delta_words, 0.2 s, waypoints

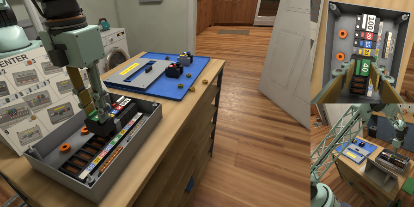R -207 308 445, 0 100 0, 89 0 -46, 43. Base. Camera 1312, -5 55 83, 100 9 0

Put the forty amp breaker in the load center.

R right 1 down 6 away 2 close 10
